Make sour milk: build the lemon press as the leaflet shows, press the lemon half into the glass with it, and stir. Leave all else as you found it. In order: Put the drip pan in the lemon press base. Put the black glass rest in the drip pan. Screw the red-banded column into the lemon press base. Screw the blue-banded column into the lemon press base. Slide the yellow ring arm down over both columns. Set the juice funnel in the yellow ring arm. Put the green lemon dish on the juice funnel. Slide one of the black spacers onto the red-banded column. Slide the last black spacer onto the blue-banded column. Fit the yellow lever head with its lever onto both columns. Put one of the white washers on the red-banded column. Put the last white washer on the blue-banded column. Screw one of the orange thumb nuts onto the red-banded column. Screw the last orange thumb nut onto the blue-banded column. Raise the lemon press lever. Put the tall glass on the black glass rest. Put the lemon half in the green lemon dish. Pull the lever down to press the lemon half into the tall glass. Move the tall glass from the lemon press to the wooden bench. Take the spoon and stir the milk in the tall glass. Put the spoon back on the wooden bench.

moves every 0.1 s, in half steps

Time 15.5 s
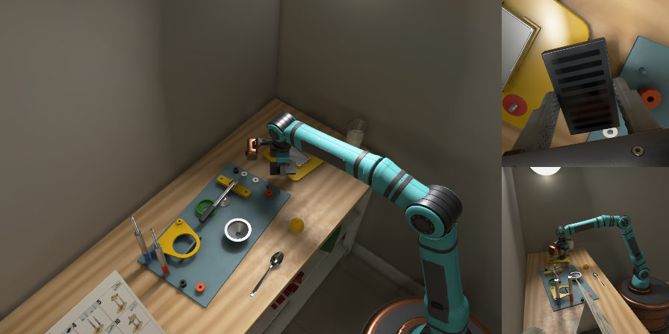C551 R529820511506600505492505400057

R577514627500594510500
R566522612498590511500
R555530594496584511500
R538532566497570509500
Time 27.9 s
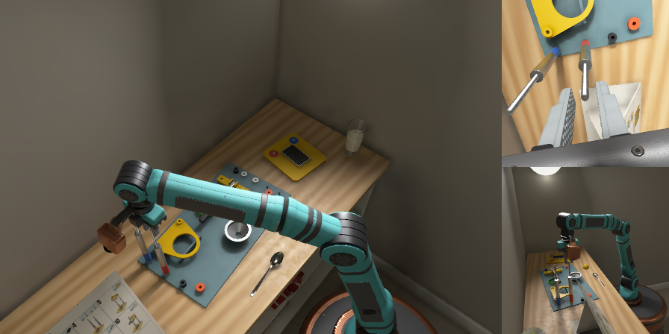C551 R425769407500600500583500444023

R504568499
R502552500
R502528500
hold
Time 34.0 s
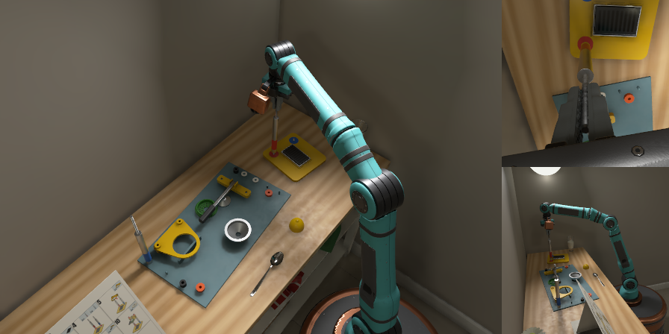C551 R521772540500600500583500444007

R500508498
R500508498
R502508498
R502508498
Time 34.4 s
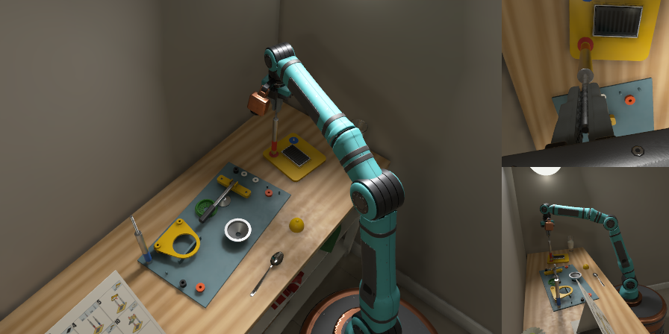C551 R521774540500600500583500444007

R502508498
R502508498
hold
hold
R502496498
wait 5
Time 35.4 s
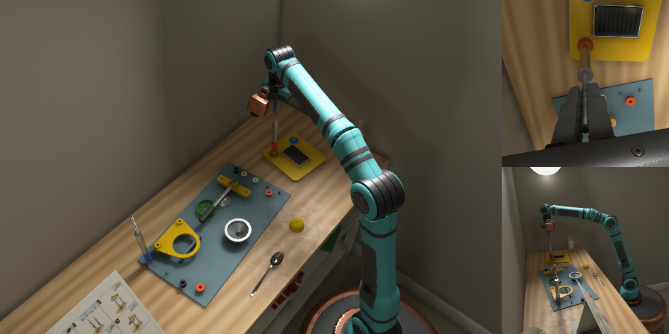C551 R521775540500600500583500444007

R502496498500546500500
R502496498500592500500
R502496498500630500500
R501496496500640500500
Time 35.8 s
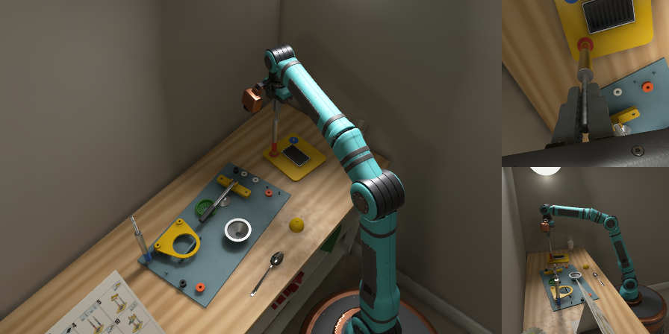C551 R521775540500600500554500416007

R501496496500642500500
R501496496500642500500
R502496498500642500500
R502496498500644500500
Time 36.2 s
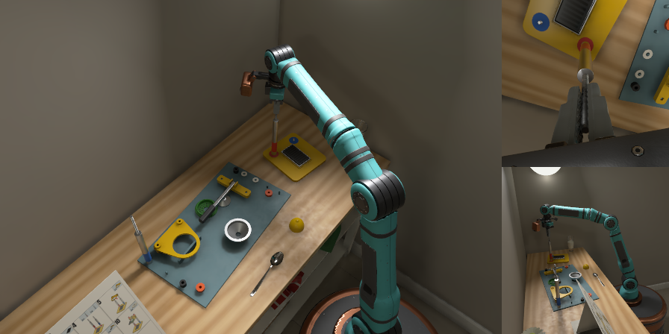C551 R521775539500600500475500403007

R500496498500644500500
R500496498500644500500
R500496498500642500500
R502496498500642500500
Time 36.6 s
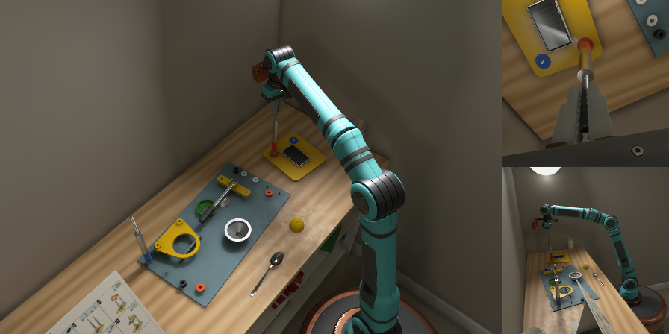C551 R521775539500600500412500453007

R502496498500642500500
R502496498500642500500
R500496498500642500500
R500496498500642500500
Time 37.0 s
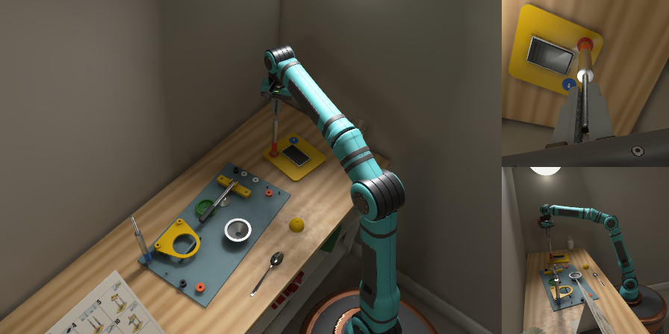C551 R521775539500600500406500533007

R500496498500642500500
R502496498500642500500
R502496498500642500500
R502496498500642500500
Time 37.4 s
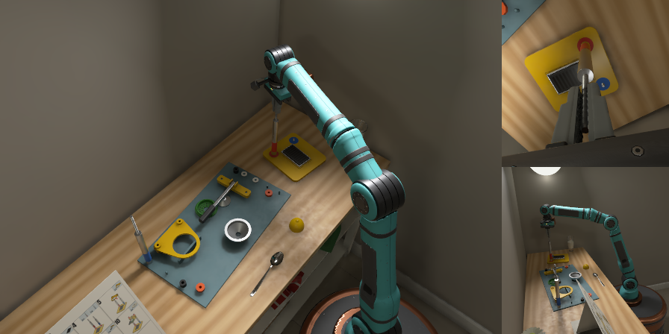C551 R521775539500600500460500592007

R502496498500642500500
R502496498500642500500
R502496498500644500500
R502496498500636500500
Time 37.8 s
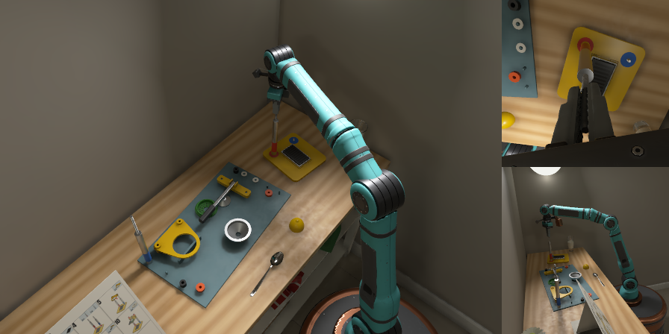C551 R521776539500600500540500591007

R502496498500598500500
hold
hold
R502496498
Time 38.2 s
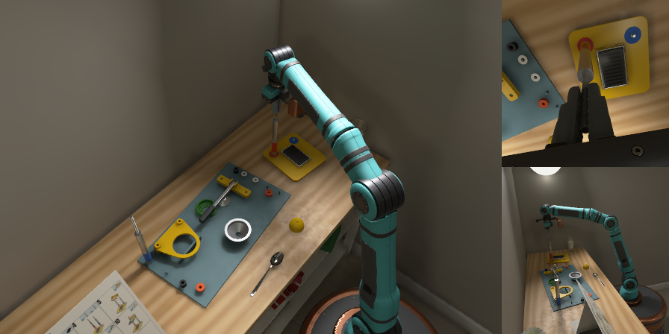C551 R521776540500600500575500566007

hold
hold
R502498498500502500511
hold
hold
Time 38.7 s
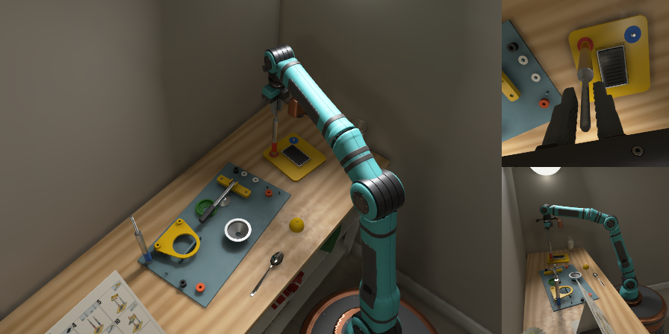C551 R521775539500600500575500566018

hold
R500498498500476500500
R502498498500432500500
R502498498500390500500
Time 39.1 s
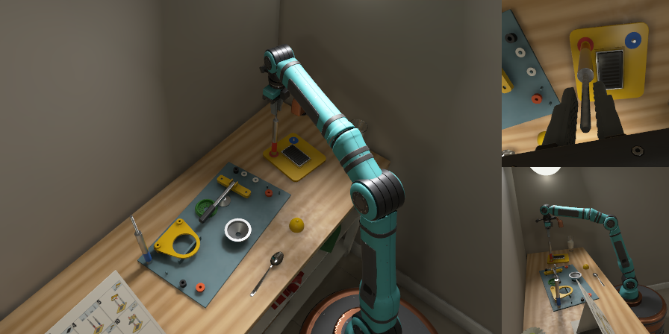C551 R521776539500600500560500580018

R502498498500366500500
R502498498500358500500
R500498498500356500500
R500498498502356502500
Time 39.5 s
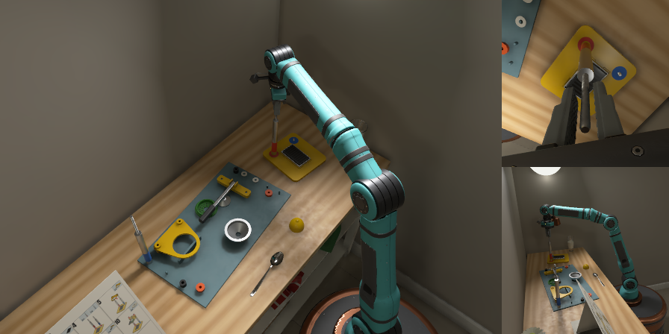C551 R521776539500600499483501599018

R500500498502356502500
R502498498502356500500
R502498498500356500500
R502498498500356500500
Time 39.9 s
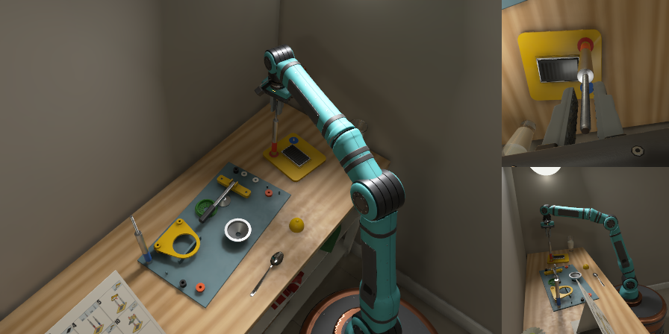C551 R521776539500600500416500554018

R502500498500358500500
R502498498502358500500
R502498498502358502500
R502498498500356502500
